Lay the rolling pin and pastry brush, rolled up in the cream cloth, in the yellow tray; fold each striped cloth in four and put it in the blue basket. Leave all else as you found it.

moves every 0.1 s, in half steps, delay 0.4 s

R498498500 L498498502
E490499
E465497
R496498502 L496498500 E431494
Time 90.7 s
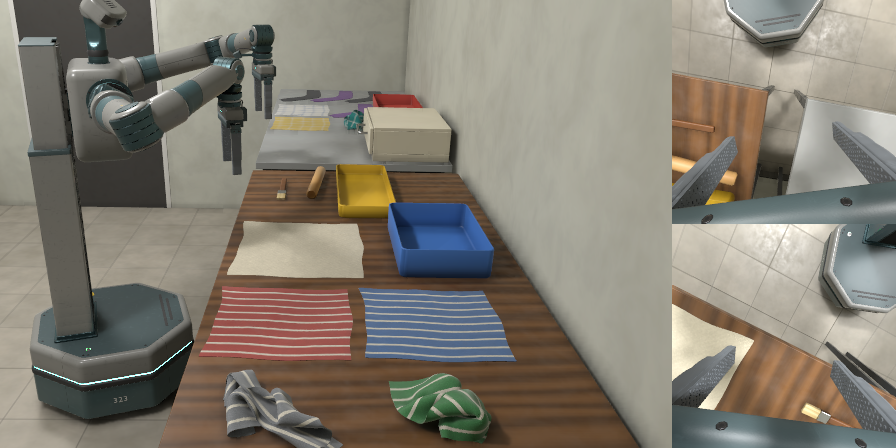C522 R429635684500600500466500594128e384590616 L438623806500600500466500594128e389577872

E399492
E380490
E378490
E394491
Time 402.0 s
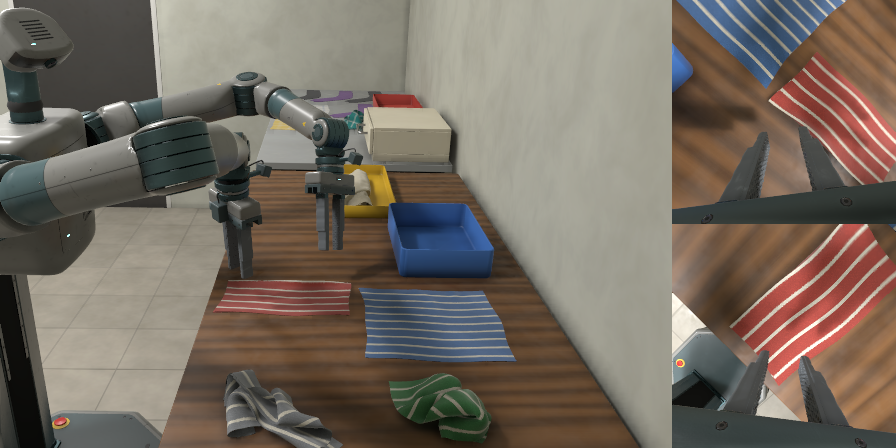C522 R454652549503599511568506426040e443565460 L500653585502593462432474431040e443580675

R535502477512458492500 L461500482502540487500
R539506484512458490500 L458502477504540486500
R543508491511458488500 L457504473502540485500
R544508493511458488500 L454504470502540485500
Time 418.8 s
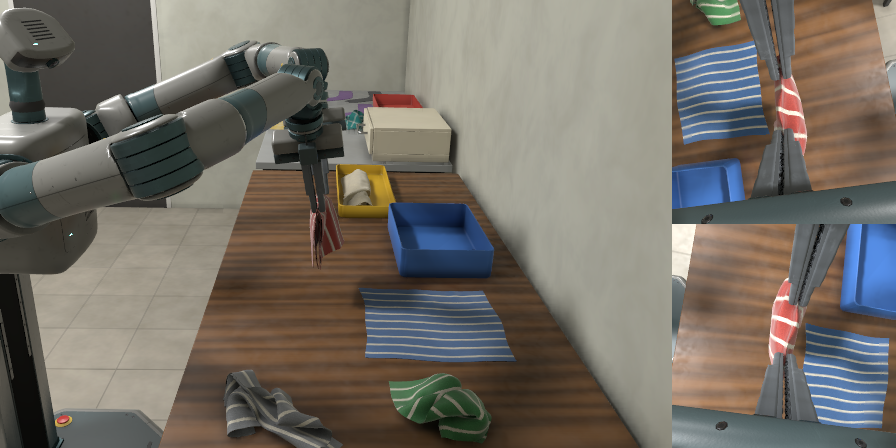C522 R495614550513595528599486500004e442562461 L497614572514596474401514500002e445559664

B531560501
B531561501
B530559501
B528555501
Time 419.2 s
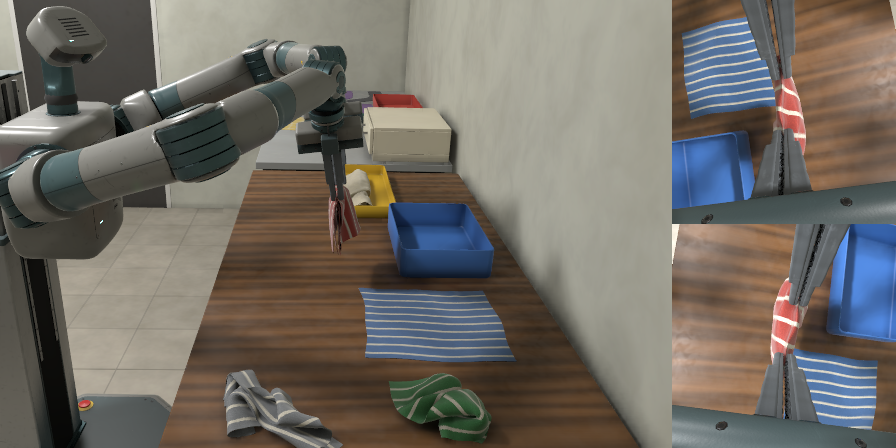C522 R506614572513595528599487500004e453562483 L508614595513595473401514499002e456560686

B525549501
B521542501
B516532501
B511520501
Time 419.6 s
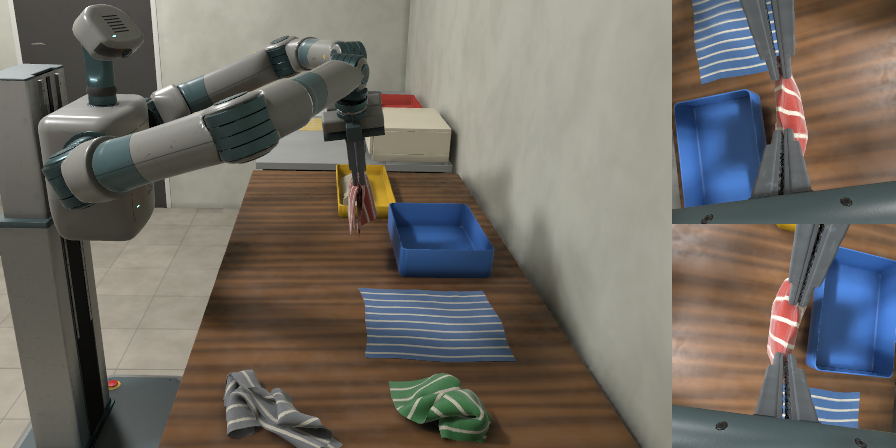C522 R518614598513595528599487501004e465562507 L520614620513595473401514499002e467559710

B505509500
hold
hold
hold
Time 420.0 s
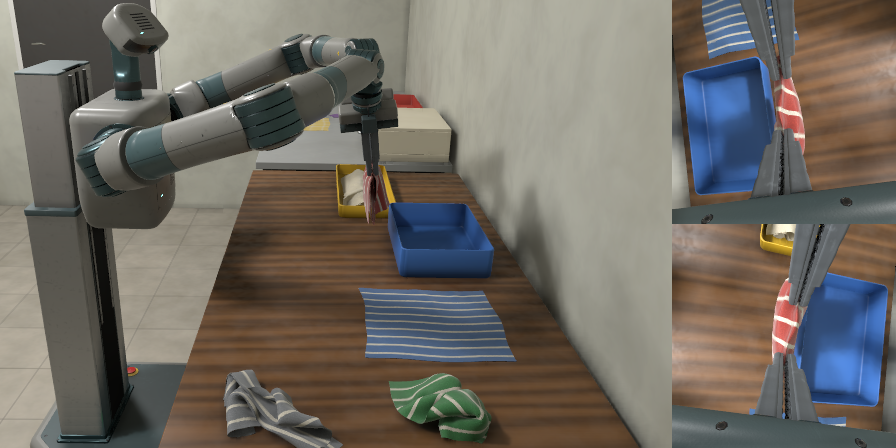C522 R525614613513595527599487501004e472562521 L527614635513595473401514499002e474559725

hold
hold
hold
hold
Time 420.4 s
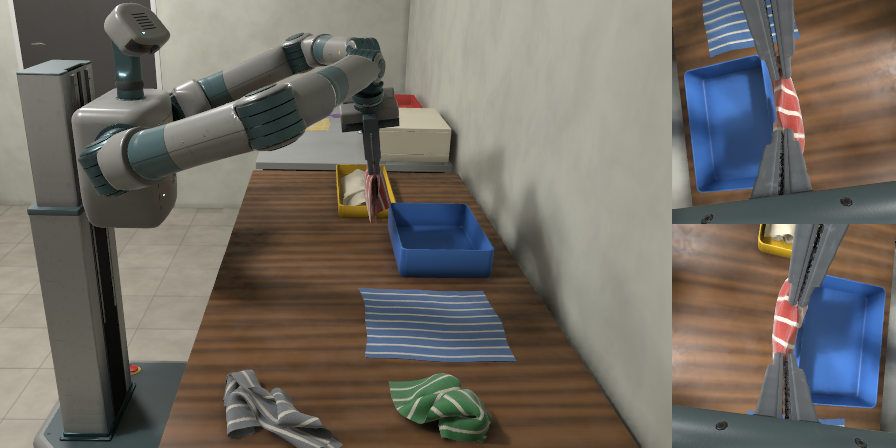C522 R525614612513595528599486501004e472562522 L527614634514595473401514499002e474559725

hold
hold
hold
hold
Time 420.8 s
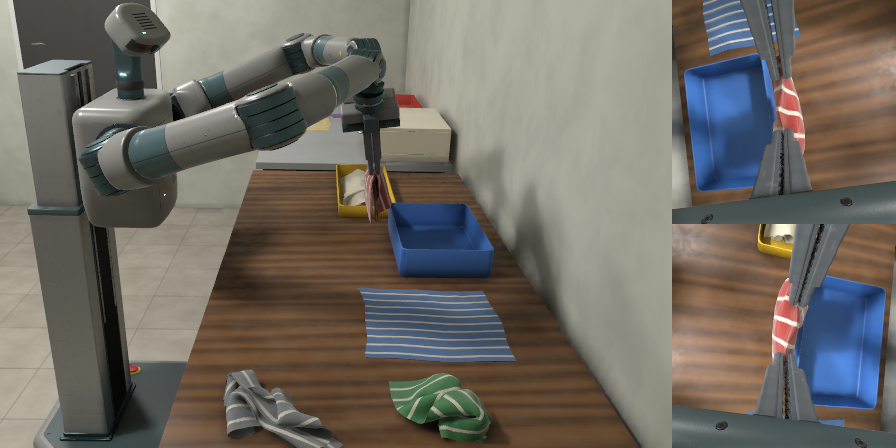C522 R525614612513595528599487501004e472562522 L527614634513595473401514499002e474559725

hold
hold
hold
hold
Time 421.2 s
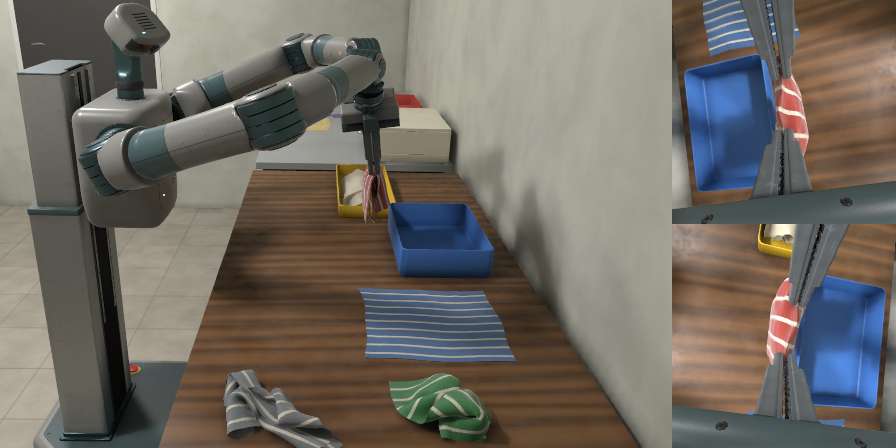C522 R525614612513595528599486501004e472562522 L527614634513595473401514499002e474559725

hold
hold
hold
hold
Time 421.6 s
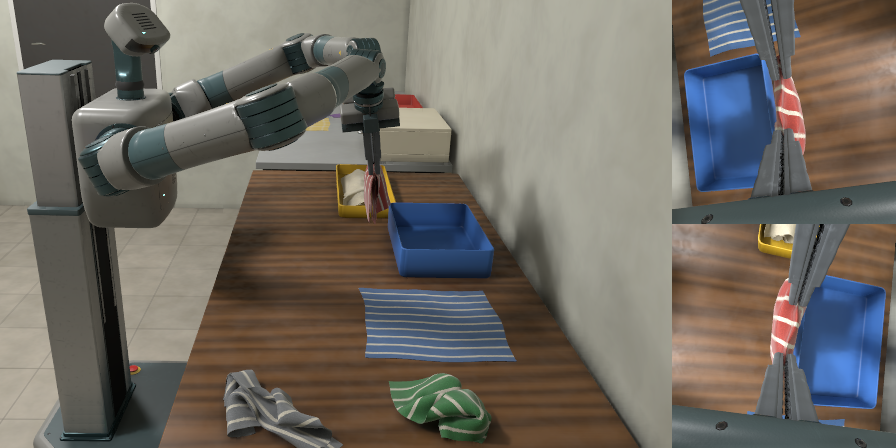C522 R525614612513595528599486501004e472562522 L527614634513595473401514499002e474559725

hold
hold
hold
R511498501499500498500 L511498503499500498500
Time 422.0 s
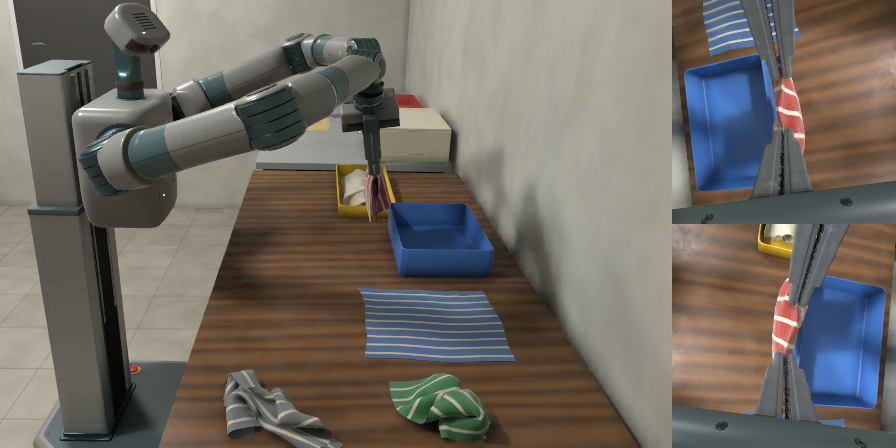C522 R525614612513595528599487501004e472562522 L527614634513595473401514499002e474559725

R526498503499500496500 L526498503501500496500
R545498506500500494500 L545498506500500494500
R560500507500502492500 L560500507500502492500
R569500507499502490500 L569498507499502490500
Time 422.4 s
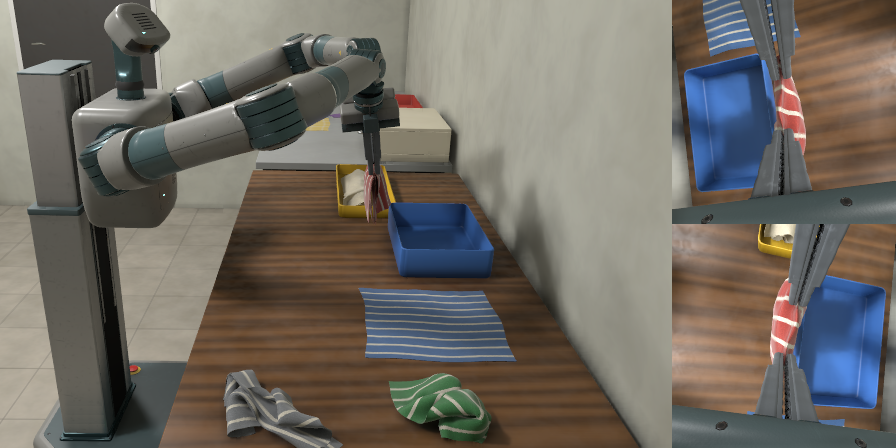C522 R526614612513595528599486501004e472562522 L527614634514595473401514499002e474559725

R571498507499502490500 L571498507499502490500
R571496507500502487500 L571496507501500489500
R571496507500500487500 L571498509501500489500
R573500506500500487500 L571500507501500489500
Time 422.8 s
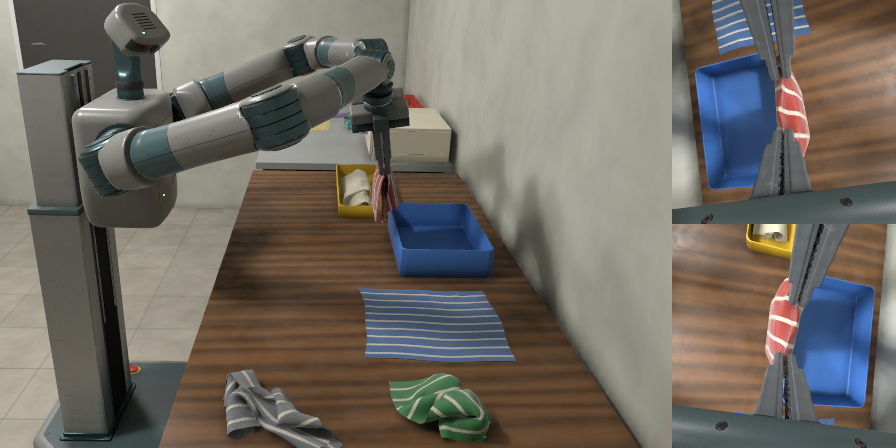C522 R535614613516595528599483500004e475563526 L536615635517595473401517500002e476561722

R572504504499500490500 L573502506499500490500
R572506504499502490500 L572504504499500490500
R571506502499502490500 L571506502499500490500
R571508500499502490500 L569508501501500489500
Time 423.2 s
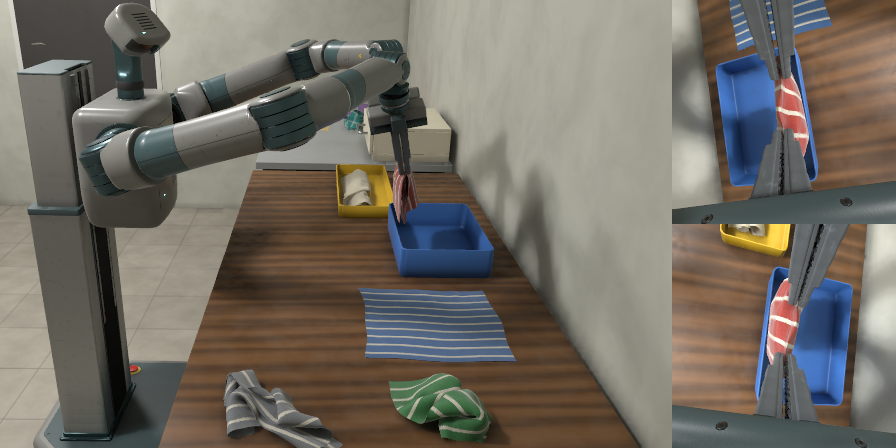C522 R547614614522594528597477500004e478565531 L548614636521594473402522500002e479564718

R571510500501500489500e518516541 L571508502500500487500
R569510501501500489500 L571510502501500489500
R571510500501500489500 L570512503501500489500
R567516501499500490500 L567518501499500490500
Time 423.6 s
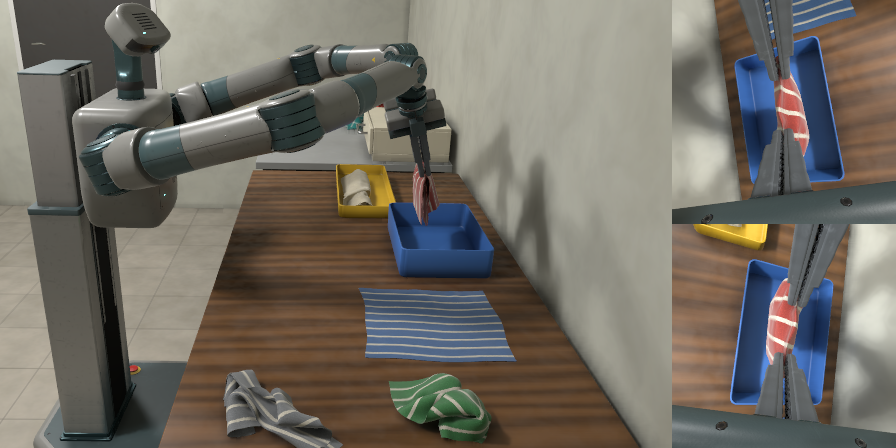C522 R559616614526593527596473500004e481567537 L561616636526593472404527500002e481567712

R565524500499500490500 L563524501499498490500
R556536500 L557536502500498492500
R550544500500502492500 L551544502
R544552500 L544550502500500494500
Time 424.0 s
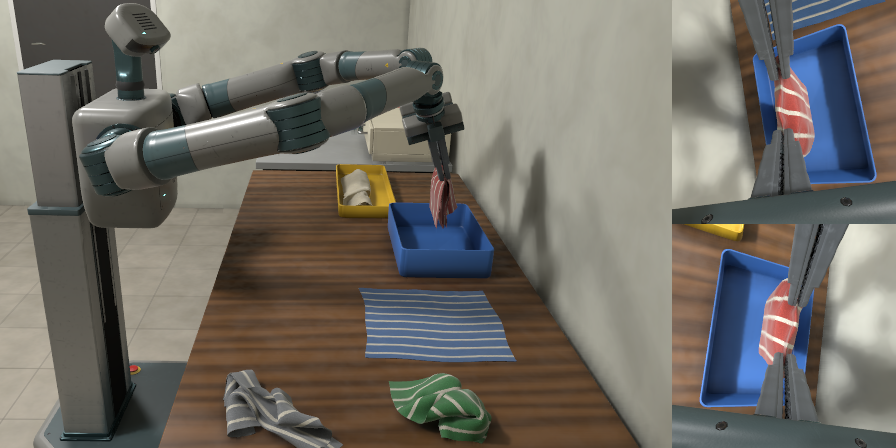C522 R571618614531591528595468500004e483570543 L573618636531591472405532501002e484570705

R542554500500500494500 L542556500500500494500
R537558500 L536556502
R532558501499500496500 L532558501501500496500
R523552500 L523552502
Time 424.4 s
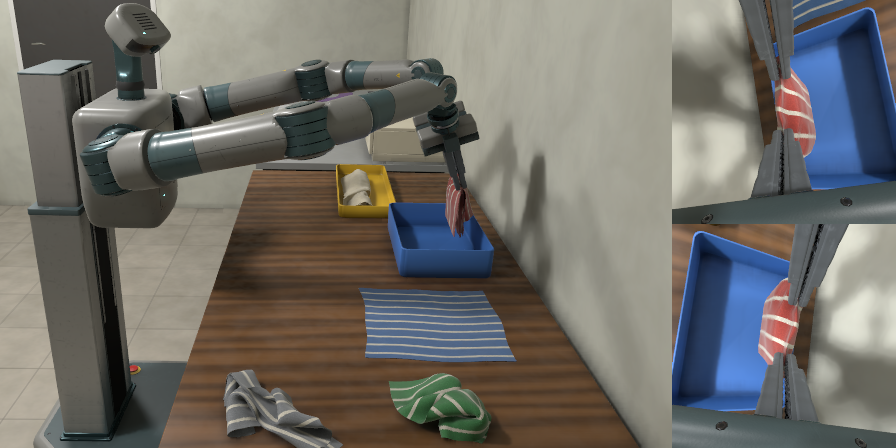C522 R580625614534590528594465499004e486575549 L582625636534590472406535500002e486576698

R515542500 L515544502
R506526500 L504526501
R500510500499500498500
L496500501
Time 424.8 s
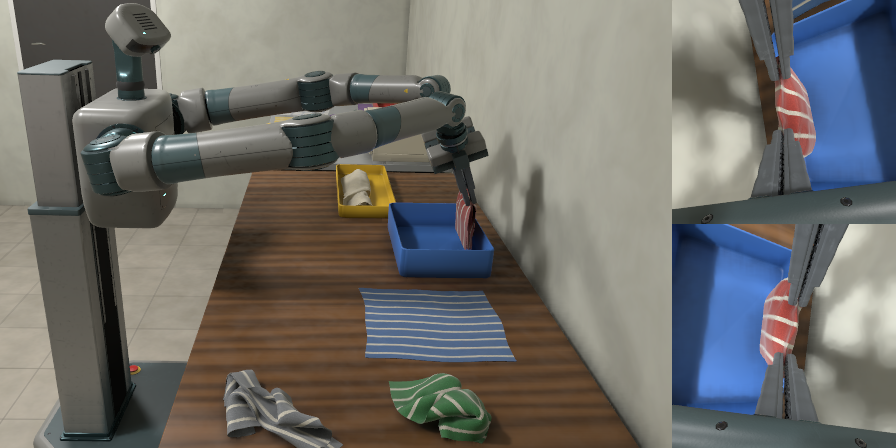C522 R586635614536589528593463500004e488581553 L588635636535589472407537501002e488583693

hold
hold
R498498501 L496498501
hold
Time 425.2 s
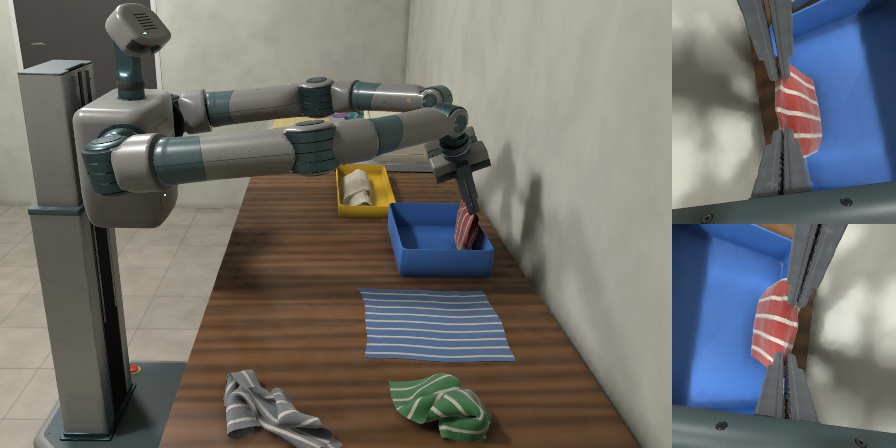C522 R587638614536589527593463500004e489583553 L589638636536589472407538501002e488585692

hold
hold
hold
R496498499 L492496502
hold
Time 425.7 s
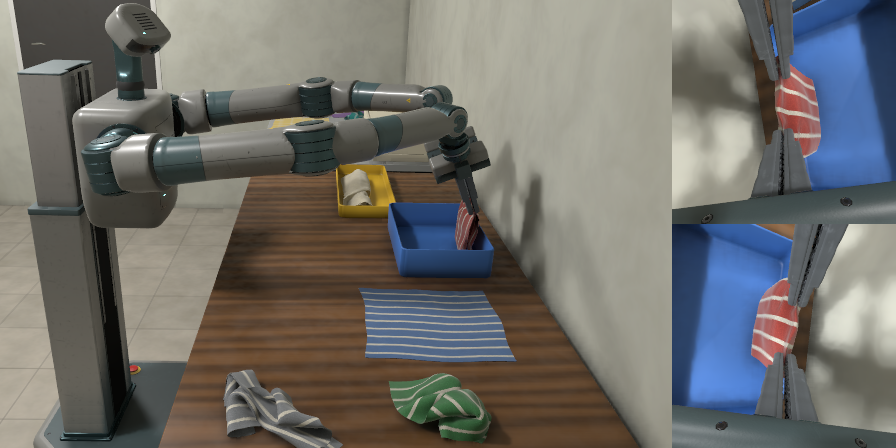C522 R588638614536589527593463500004e489583553 L589638636536589472407537501002e488585692

hold
hold
hold
R496498499
hold
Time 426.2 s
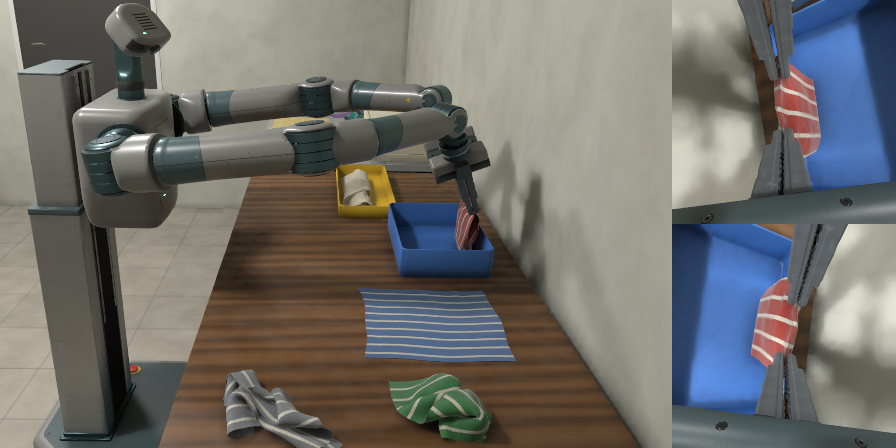C522 R587638614536589527593463500004e489583553 L589638636536589472407538501002e488585693

hold
hold
hold
R489502499500500500500 L488504501
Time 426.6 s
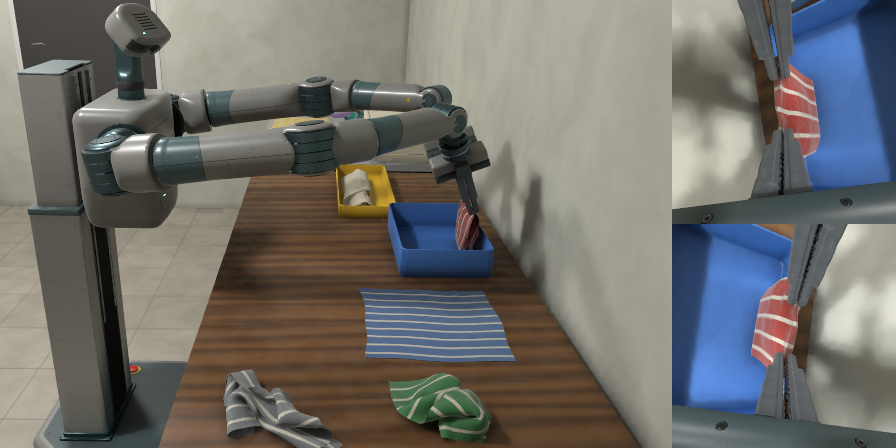C522 R587638614536589527593463500004e489583553 L589638636536589472407537501002e488585693

R479508500501500502500 L479510500501500502500
R466518499499500504500 L467520501499498504500
R459526502500500506500 L459526502500500506500
R456532500500500506500 L455532503500500508500
R456536500500500506500 L455536503e498508530
R456538500500500506500 L457538502500500506500
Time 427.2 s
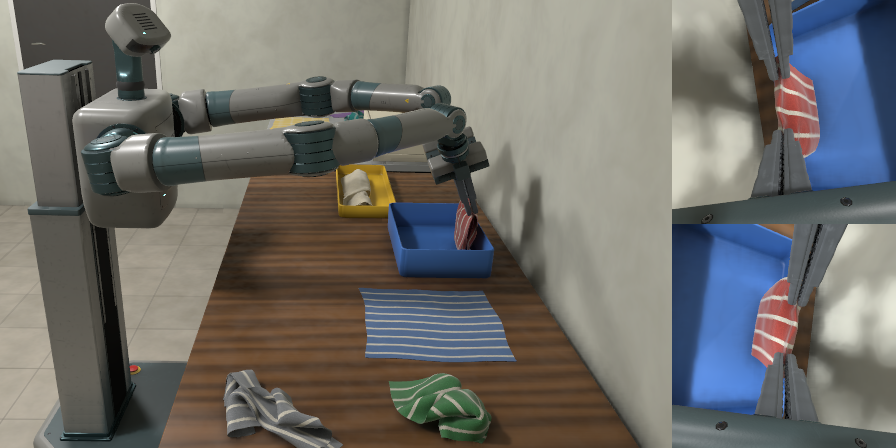C522 R586639614536589528593463500004e488583550 L588639636536589472407537501002e488585696

R458538500 L458538500
R458538500499500504500 L459538502499500504500
R460538499499500504500 L458538500500500506500
R458538500 L459540502
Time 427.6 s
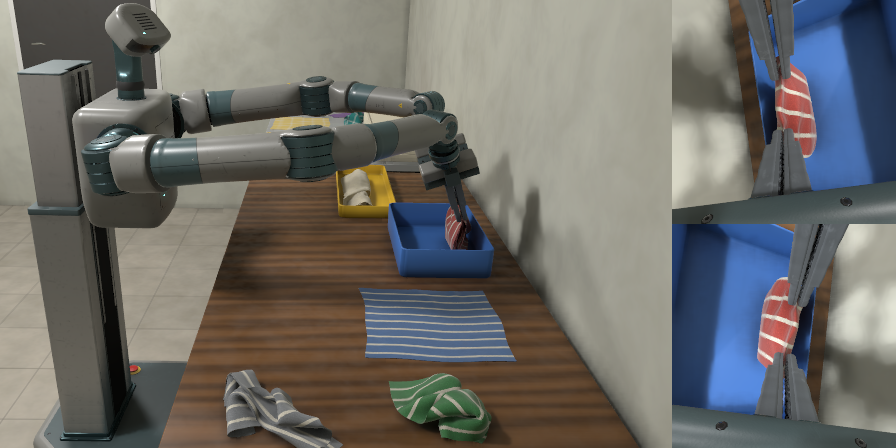C522 R579645614533591527594466500004e487585545 L581645636532591473406534500002e487585703

R460538499501500504500 L458540500502500506500
R460538499501500504500 L459540502501500504500
R458538500500500506500 L459538502499500504500
R458538500500500506500e499514490 L459538502499500504500
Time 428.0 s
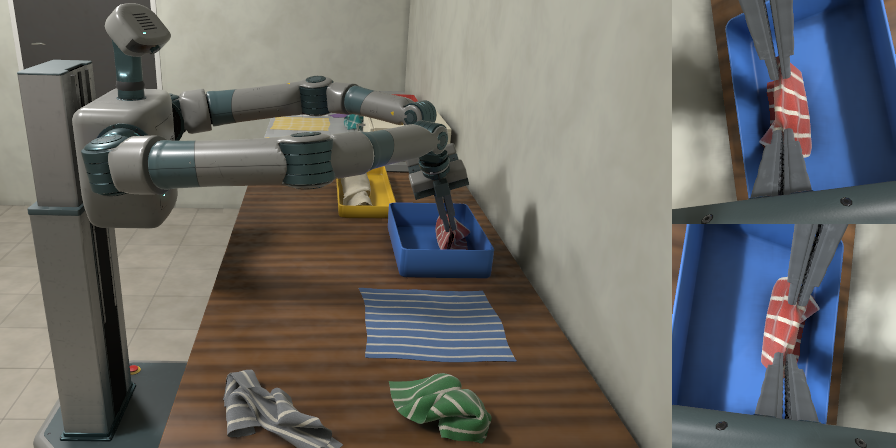C522 R573652614530591527595469500004e486587541 L575651636530591472405531500002e487587708

R458538500e499512488 L459536502499500504500
R458536500499500504500 L458536500501500504500
R458534500 L458534500501500504500
R462530499 L463530500
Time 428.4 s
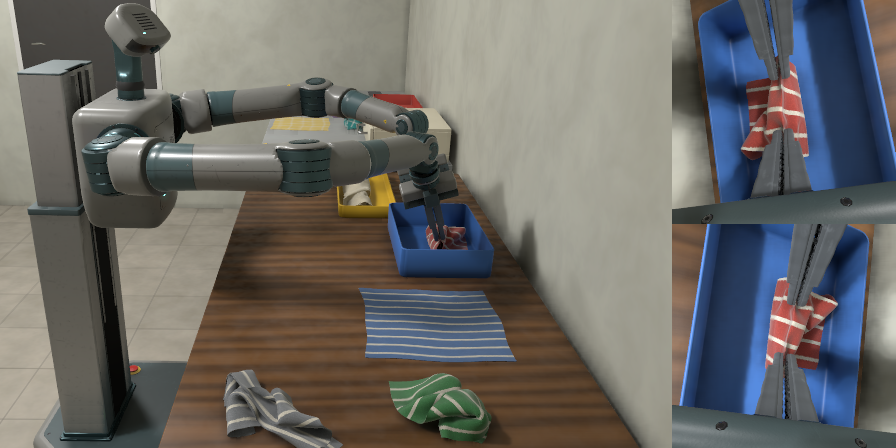C522 R566658614528592527596471499004e486590537 L568658636528592472404529500002e486589713

R468524499501500502500 L469524501
hold
R488506501 L488508501
hold
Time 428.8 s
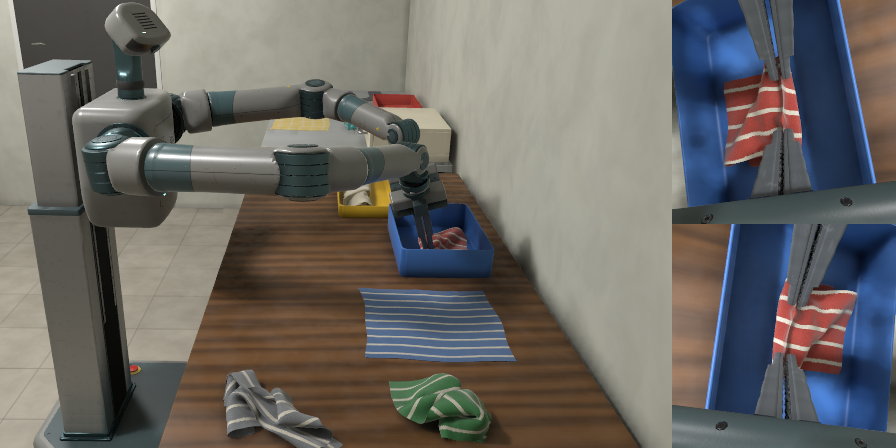C522 R560665614526593527596473499004e485591533 L562665636526593473404527500002e485591716

hold
hold
hold
R506490498499500498500 L504492501
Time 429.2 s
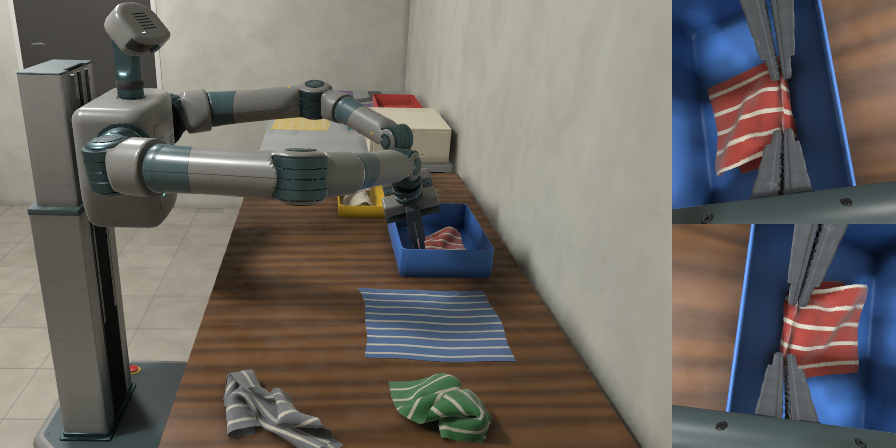C522 R557667614525593528597474499004e484592532 L559667636526593472404527500002e485591718

R514478498 L513480500499500498500
R527460499498500494500 L525462501501500496500
R533448499500500494500 L534450501500500494500
R535440500500500492500 L537440500500500494500
R537438498500500492500 L537438500500500492500
R537438500499500490500 L537436500500500492500
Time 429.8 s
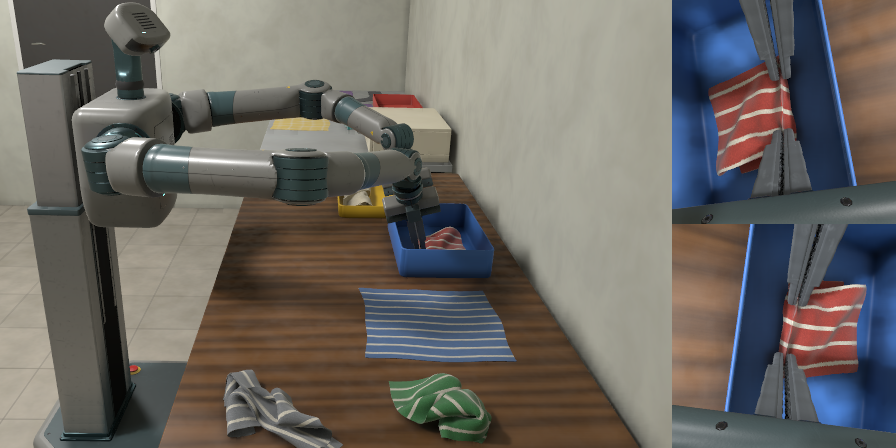C522 R558666614526593528596473500004e484591533 L560666636526593472404527500002e485591717

R537436500499500490500 L538436501501500489500
R535434500499500488500 L535436500501500489500
R533432499499500488500 L534434501501500489500
R531434499499500488500 L532432501500500487500
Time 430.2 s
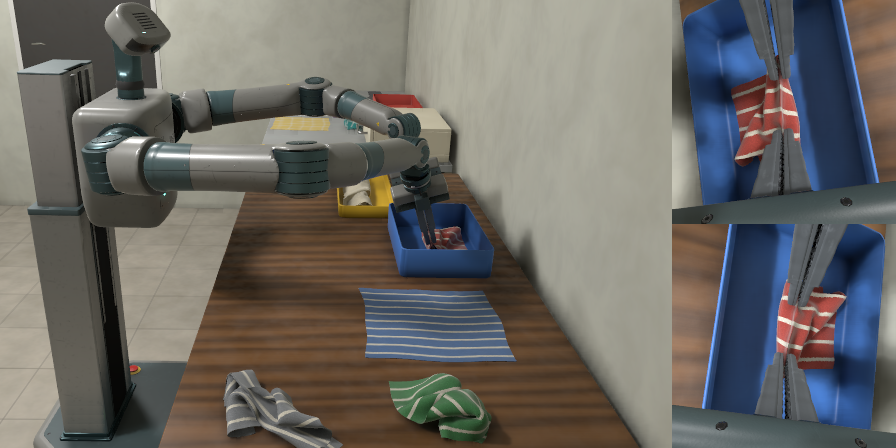C522 R564656614529592528595470500004e485587535 L566657636529592472405530500002e485587714

R531432499500500487500 L530432502500500487500
R531432499500500487500 L530432502500500487500
R531432499500500487500 L530432502500500487500
R531434499500500487500 L532434501500500487500
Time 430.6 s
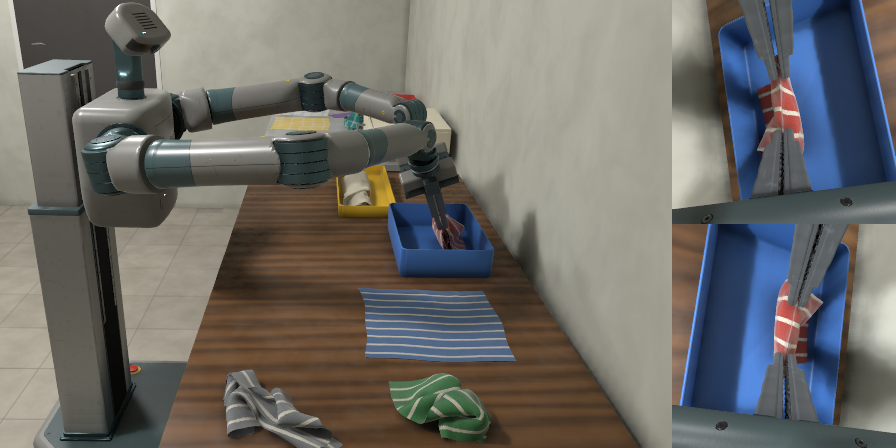C522 R571646614535590527593464500004e485583537 L573646636534590472406535500002e485583711

R534434501500500485500 L534436501500500487500
R538436501500500485500 L538436501500500485500
R542438500500502485500 L540438503500500485500
R544440502500502485500 L544442502500500485500
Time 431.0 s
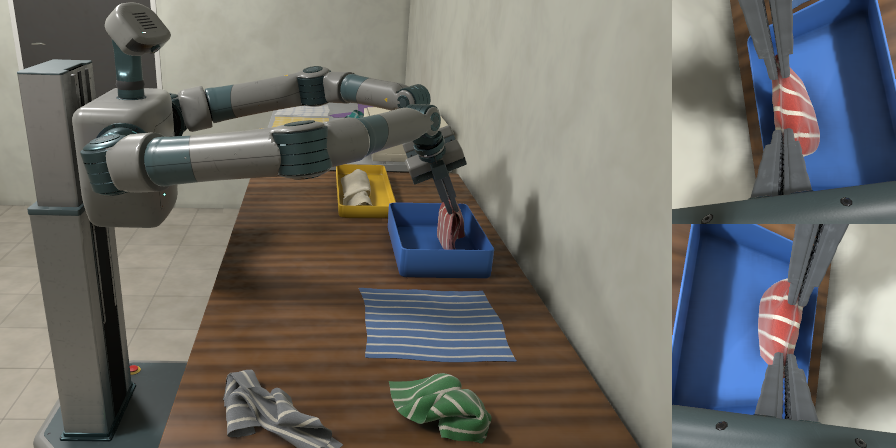C522 R576635614540587528591458500004e485579539 L578635636540587472409541500002e485579709

R548444501499502484500 L548446501500500485500
R554456499499500484500 L554456501501498483500
R562470499499500484500 L561468501501498483500
R566486499499500484500 L567484501501498483500
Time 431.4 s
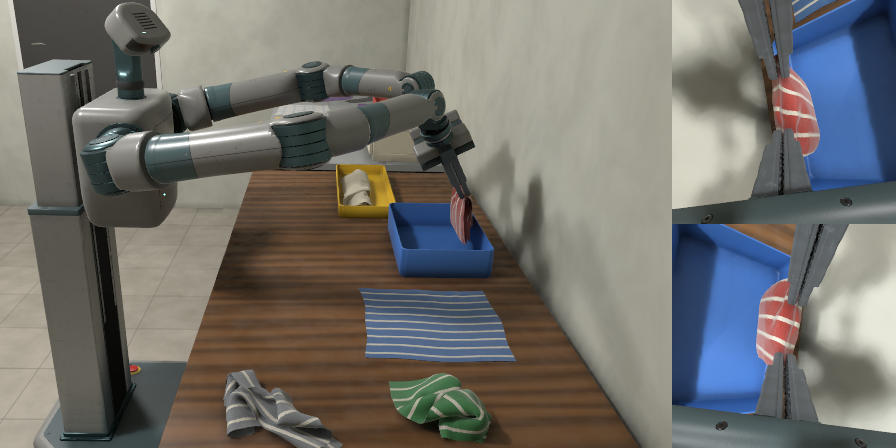C522 R583625614547584528587451500004e485575542 L585626636546584472412548501002e485576705

R567502501499500484500 L567500501499500484500
R552522501 L553522503500500487500
R535538500500500492500 L534540503501500489500
R516546499 L517546501
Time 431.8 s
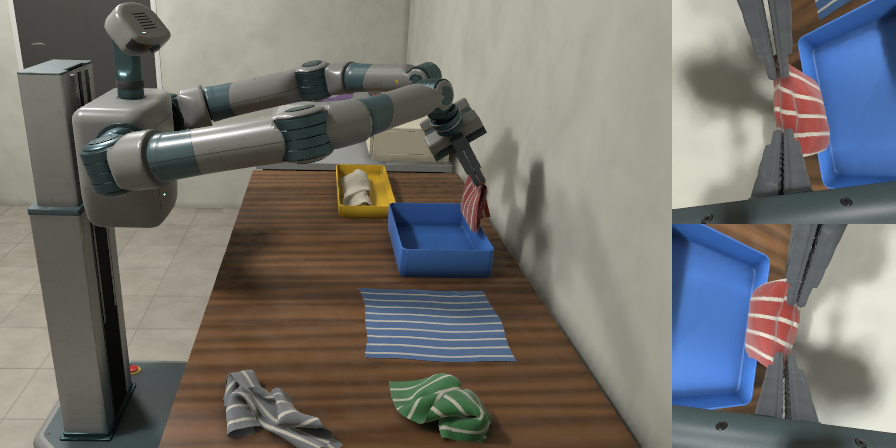C522 R592618614554580528583444500004e486575548 L594619636553580472417555500002e486576698

R506540500 L504542501
R500526500 L499526502
hold
hold
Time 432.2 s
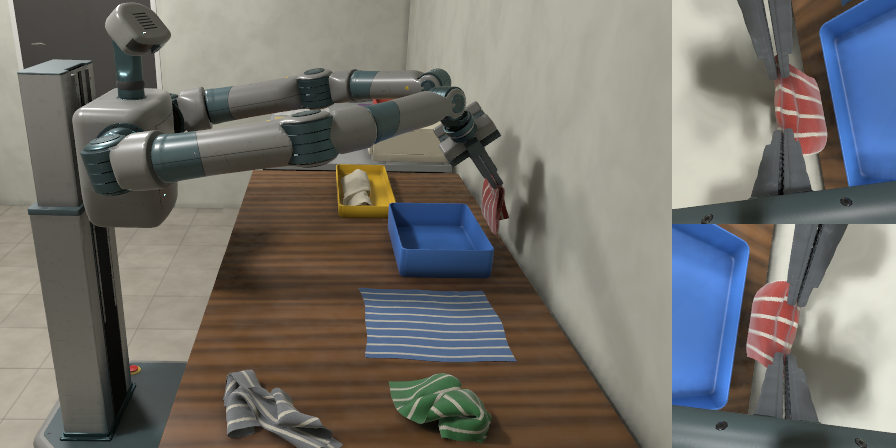C522 R601623614558577527580439500004e488580552 L603623636558577472420560501002e487581693

hold
hold
hold
R496498501499502498500
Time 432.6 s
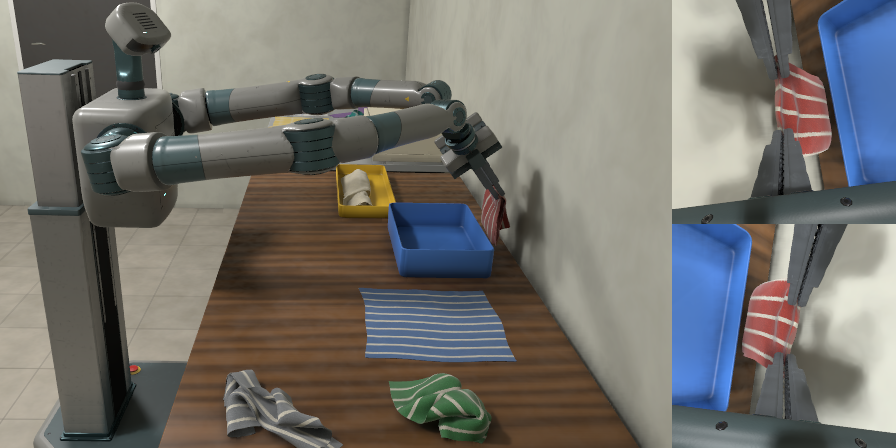C522 R602627614559576527579439500004e488582552 L604627636559576472421561501002e488583693

L496498501
hold
hold
R498498499
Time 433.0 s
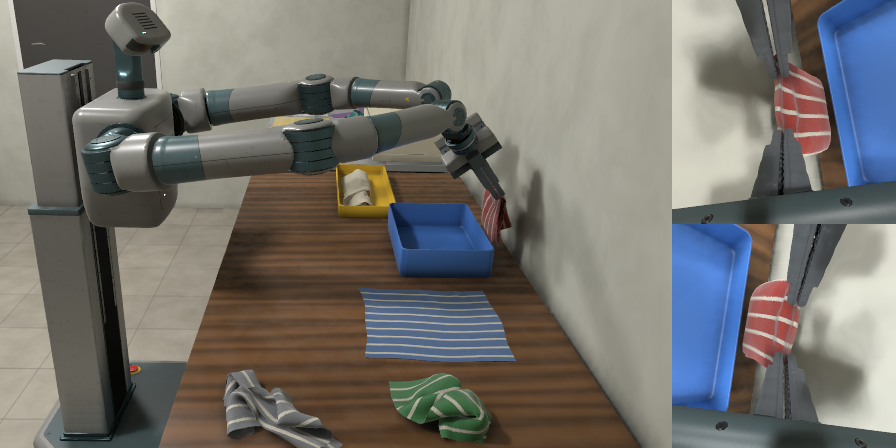C522 R602627614559576528579439500004e488582552 L604627636559576472421561501002e488583693

hold
hold
hold
hold
